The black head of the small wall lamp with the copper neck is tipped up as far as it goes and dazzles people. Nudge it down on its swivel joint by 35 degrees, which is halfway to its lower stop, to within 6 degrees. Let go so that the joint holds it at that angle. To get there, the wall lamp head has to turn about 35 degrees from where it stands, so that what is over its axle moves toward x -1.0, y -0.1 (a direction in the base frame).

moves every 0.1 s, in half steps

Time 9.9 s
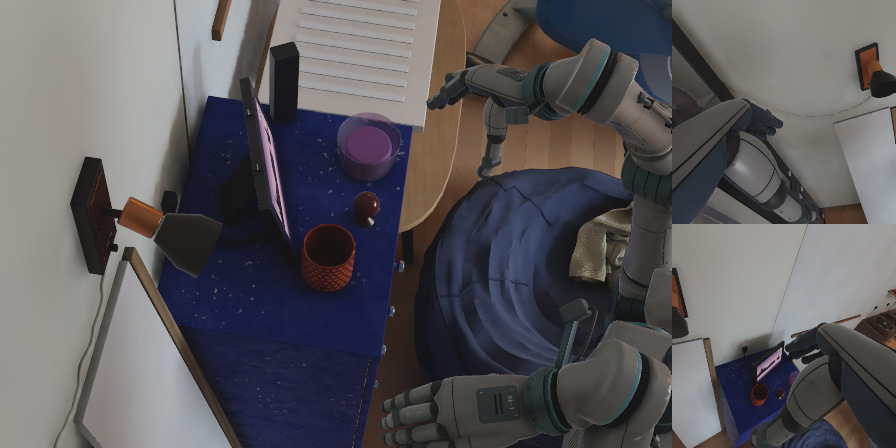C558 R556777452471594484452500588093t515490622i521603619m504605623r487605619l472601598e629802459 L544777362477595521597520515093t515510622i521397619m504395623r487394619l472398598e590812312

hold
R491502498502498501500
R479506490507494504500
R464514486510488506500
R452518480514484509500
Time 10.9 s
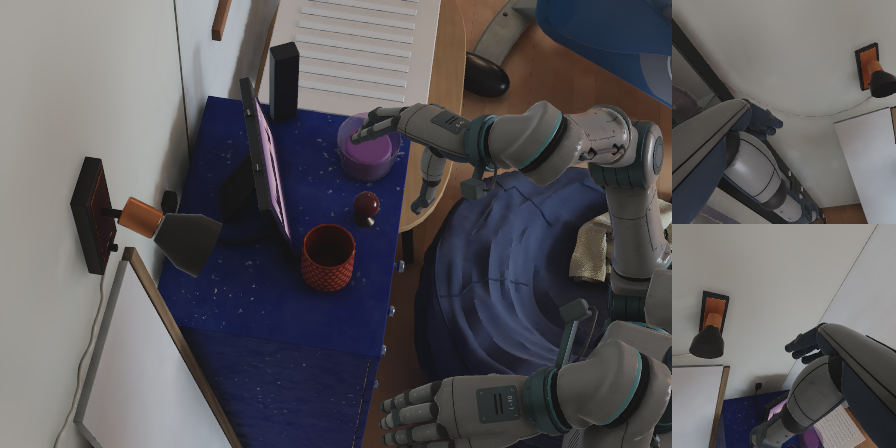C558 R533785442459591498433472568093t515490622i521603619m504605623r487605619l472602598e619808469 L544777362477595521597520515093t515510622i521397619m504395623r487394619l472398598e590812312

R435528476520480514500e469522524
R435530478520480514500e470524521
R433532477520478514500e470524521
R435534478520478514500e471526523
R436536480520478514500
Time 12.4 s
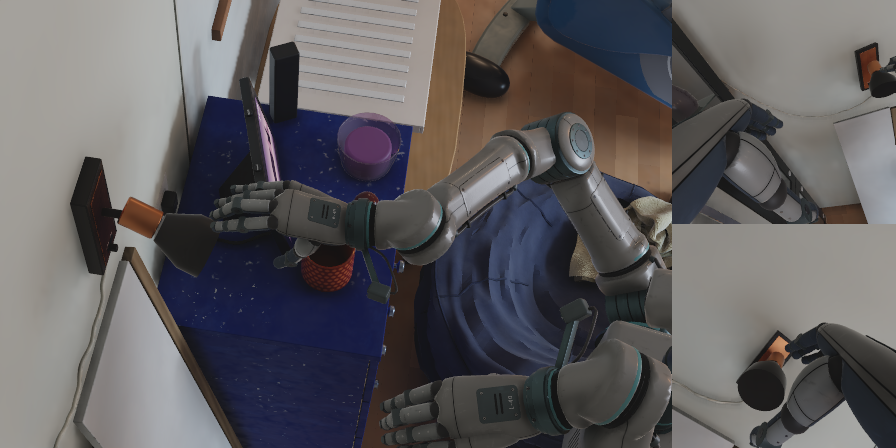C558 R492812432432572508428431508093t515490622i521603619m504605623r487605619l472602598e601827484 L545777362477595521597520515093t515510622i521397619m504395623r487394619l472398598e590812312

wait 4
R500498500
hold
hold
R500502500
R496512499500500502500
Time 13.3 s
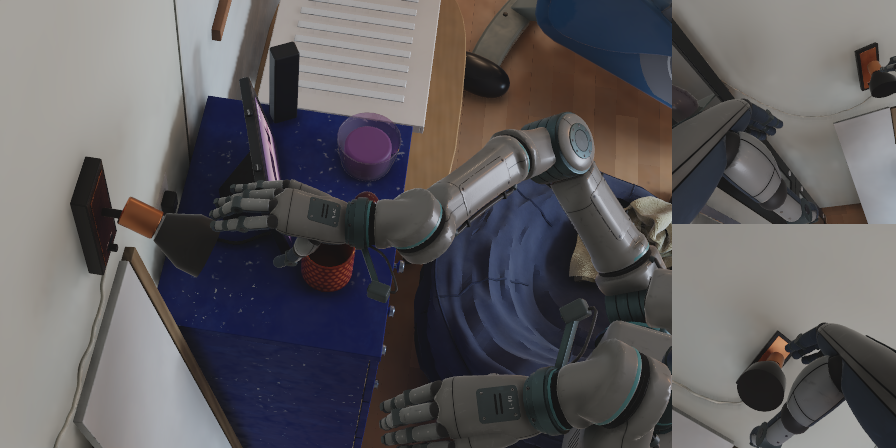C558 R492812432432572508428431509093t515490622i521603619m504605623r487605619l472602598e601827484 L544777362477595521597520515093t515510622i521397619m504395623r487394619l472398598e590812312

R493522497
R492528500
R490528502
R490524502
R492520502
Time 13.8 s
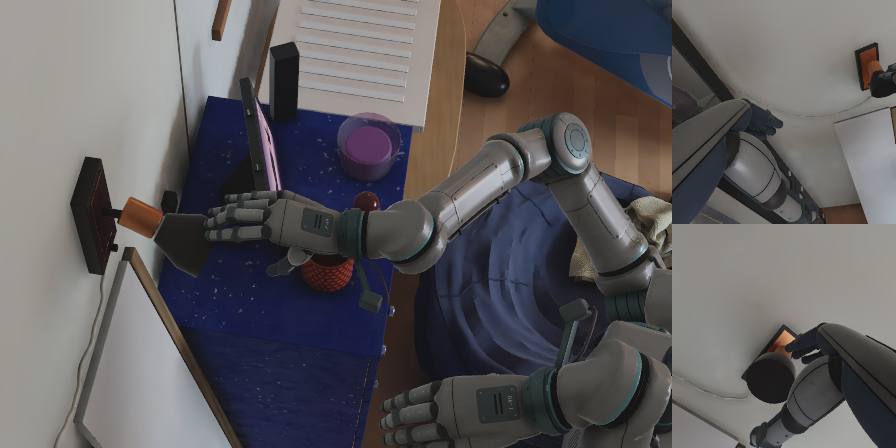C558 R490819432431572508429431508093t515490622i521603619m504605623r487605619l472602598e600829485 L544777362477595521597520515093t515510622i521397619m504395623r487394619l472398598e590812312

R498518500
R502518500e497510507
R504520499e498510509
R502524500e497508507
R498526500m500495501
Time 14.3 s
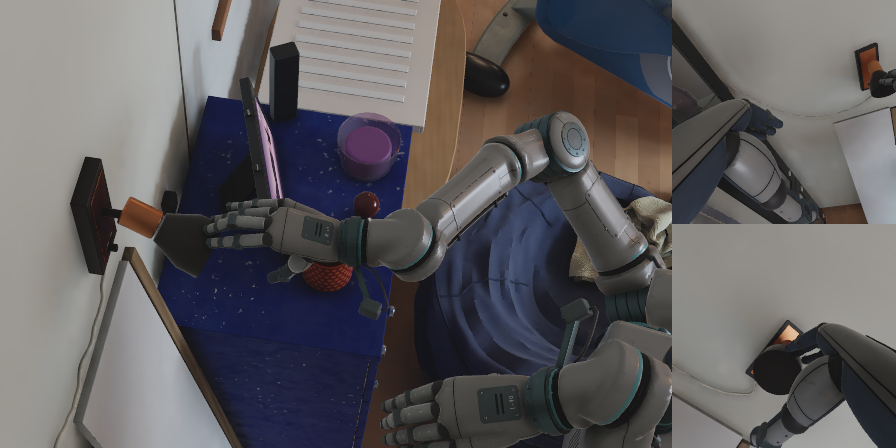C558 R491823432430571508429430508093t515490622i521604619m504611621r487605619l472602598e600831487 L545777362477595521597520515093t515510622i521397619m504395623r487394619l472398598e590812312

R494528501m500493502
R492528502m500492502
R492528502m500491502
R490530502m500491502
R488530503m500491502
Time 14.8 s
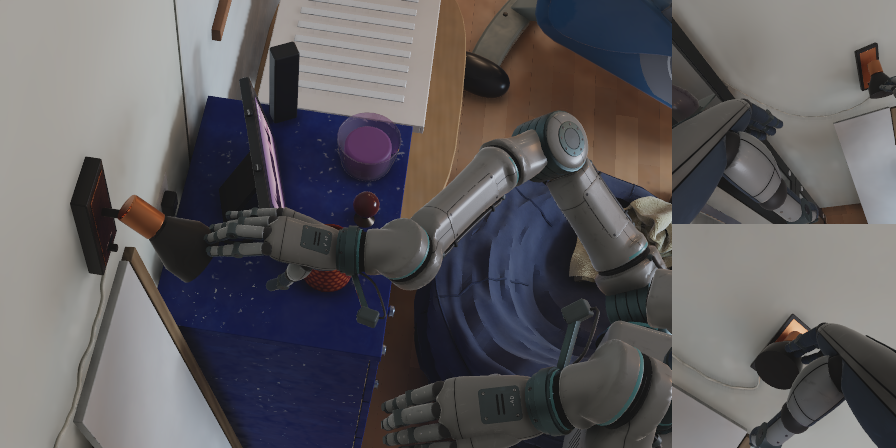C558 R490829432430571509430430508093t515490622i521604619m504608622r487605619l472602598e600832489 L545777362477595521597520515093t515510622i521397619m504395623r487394619l472398598e590812312

R488528503m500491502
R486528503m500491502
R488524503
R490518500
R492512502
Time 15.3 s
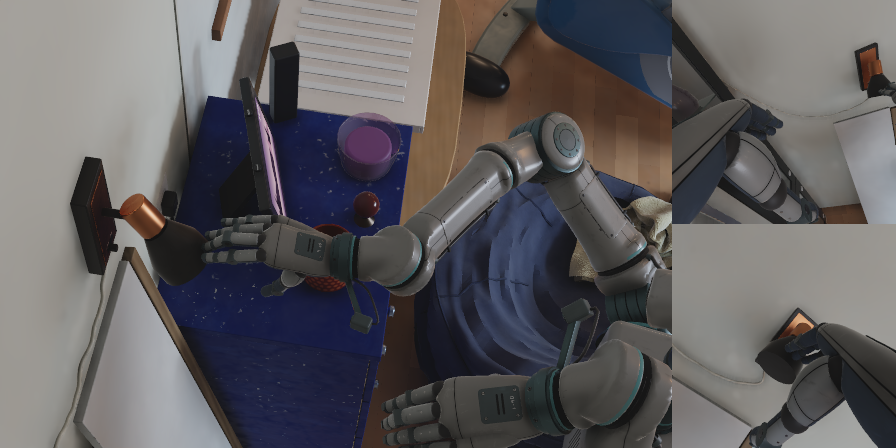C558 R488833432430571509430430508093t515490622i521604619m504603623r487605619l472602598e599834489 L545777362477595521597520515093t515510622i521397619m504395623r487394619l472398598e590812312

hold
R494508501m501496501
hold
R496506501m501497501
R508500498499502496500m500498500
R521490495
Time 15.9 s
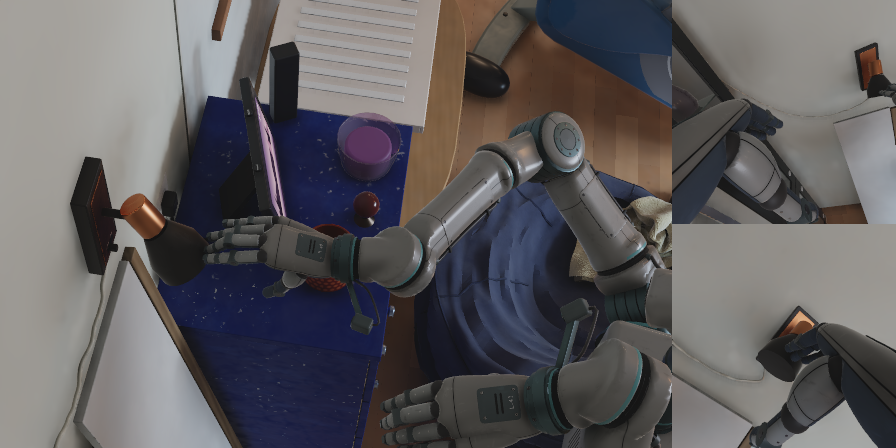C558 R490834432431572509429431509093t515490622i521604619m504600624r487605619l472602598e599833489 L544778362477595521597520515093t515510622i521397619m504395623r487394619l472398598e590812312

R541474490499500496500m500503499e518490506
R561466488m500504499e525486511
R577462488499500494500m500504499e536480514
R588462490499500494500e544478512
R584470491501500494500e544480512
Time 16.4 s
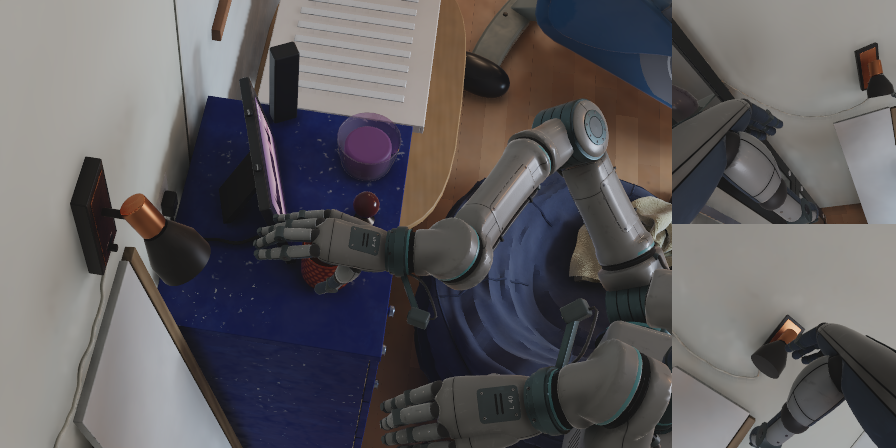C558 R509825429434574508426433510093t515490622i521604619m504605623r487605619l472602598e608829492 L545778362477595521597520515093t515510622i521397619m504395623r487394619l472398598e590812312

R574476491501500494500e537484510
R560482492
R544486496499500496500
R524492498
hold
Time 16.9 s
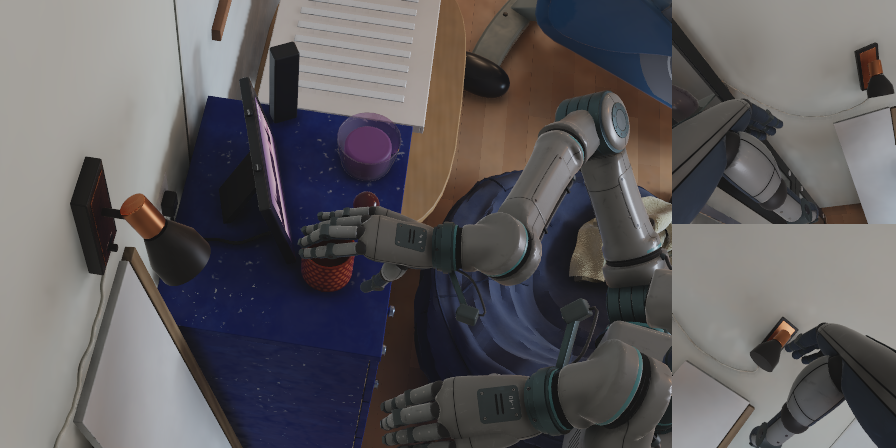C558 R521821428436576508424435510093t515490622i521604619m504605623r487605619l472602598e615826494 L545777362477595521597520515093t515510622i521397619m504395623r487394619l472398598e590812312

hold
hold
hold
hold
hold
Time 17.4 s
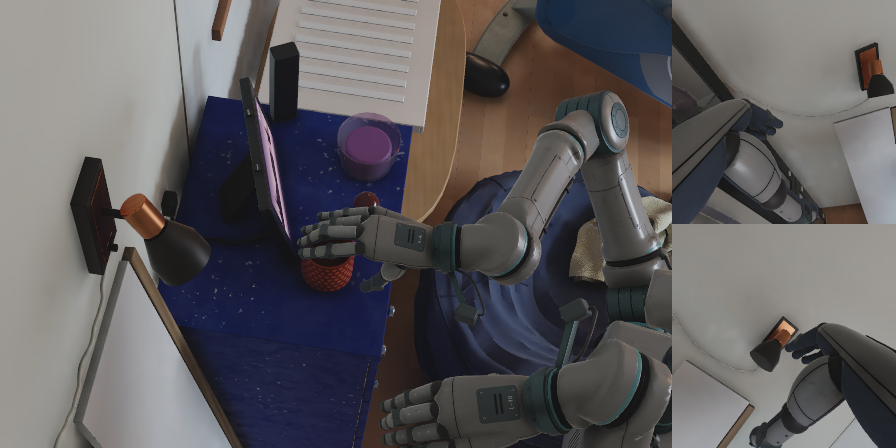C558 R521821428436577508424436510093t515490622i521604619m504605623r487605619l472602598e615826494 L545777362477595521597520515093t515510622i521397619m504395623r487394619l472398598e590812312

hold
hold
hold
hold
hold
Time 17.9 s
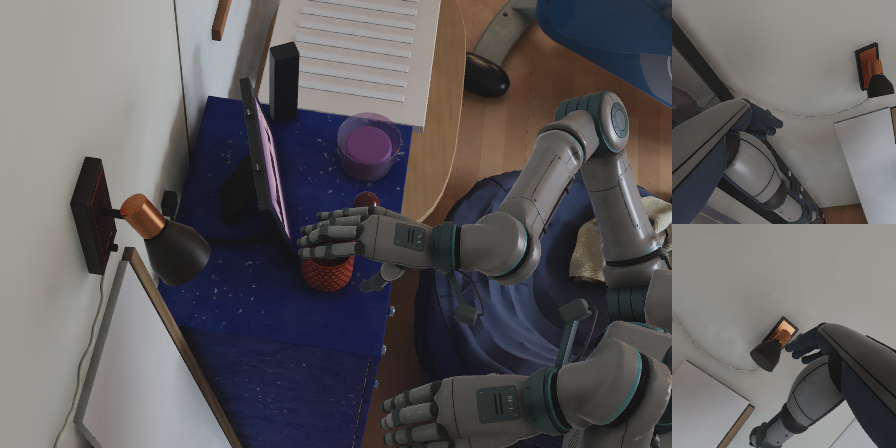C558 R521821428436577508424436510093t515490622i521604619m504605623r487605619l472602598e615826494 L544777362477595521597520515093t515510622i521397619m504395623r487394619l472398598e590812312

hold
hold
hold
hold
hold
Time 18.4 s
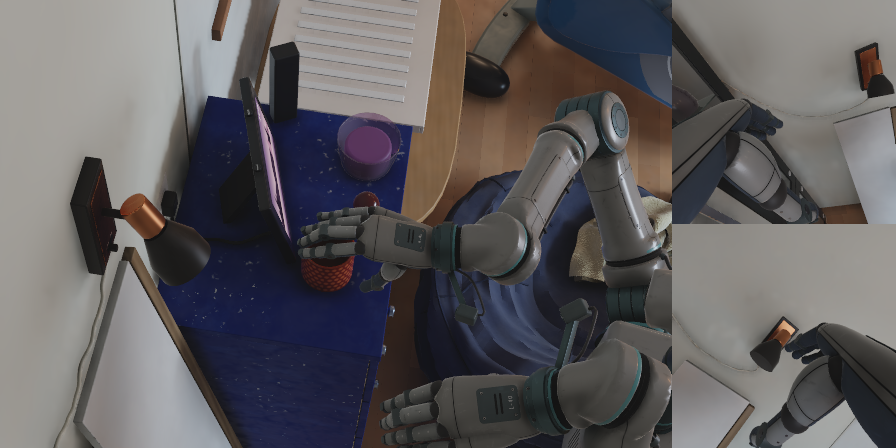C558 R521821428436577508424436510093t515490622i521604619m504605623r487605619l472602598e615826494 L545777362477595521597520515093t515510622i521397619m504395623r487394619l472398598e590812312

done
